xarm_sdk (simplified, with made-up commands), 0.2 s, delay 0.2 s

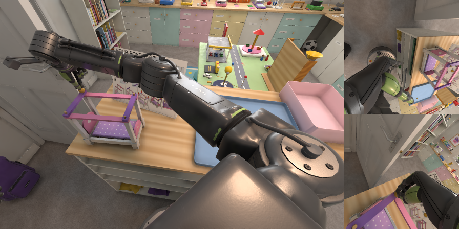R 679 -22 250, 1 -1 -100, 98 -20 1, 0, tips 15 42 124, 24 50 125, 6 48 123, -10 40 63, -21 40 56. L 430 267 246, -7 -98 -18, -15 -17 98, 96, tips 15 12 123, 21 -106 124, 4 -106 125, -13 -107 122, -28 -104 102. Base. Head -37 49. Camera 84 -44 612, 52 -40 -76, -61 -80 0
right.set_servo_cartesian([679.1, -22.5, 250.3, 179.2, 0.3, 78.3])
right.set_gripper_position(0)
right.move_thumb(15.3, 42.3, 123.7)
right.move_index(23.8, 49.6, 124.8)
right.move_middle(5.8, 48.0, 123.4)
right.move_ring(-10.3, 39.9, 63.1)
right.move_little(-21.1, 39.6, 56.3)
left.set_servo_cartesian([429.8, 267.2, 246.1, 100.3, -7.7, -5.3])
left.set_gripper_position(850)
left.move_thumb(15.0, 12.0, 123.1)
left.move_index(21.1, -105.7, 124.2)
left.move_middle(4.0, -106.2, 125.3)
left.move_ring(-12.6, -106.9, 121.5)
left.move_little(-28.1, -104.4, 102.2)
base.move(0.0, 0.0, 0.0)
head.move(-37.3, 49.5)

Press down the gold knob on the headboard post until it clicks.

right.set_servo_cartesian([678.7, -23.0, 237.1, 179.6, 0.5, 78.2])
right.move_thumb(16.8, 56.8, 118.3)
right.move_index(21.7, 42.7, 121.8)
right.move_middle(5.7, 43.0, 121.4)
right.move_ring(-10.3, 40.5, 59.2)
right.move_little(-20.9, 40.4, 53.2)
left.set_servo_cartesian([430.4, 267.2, 245.8, 100.3, -7.6, -5.3])
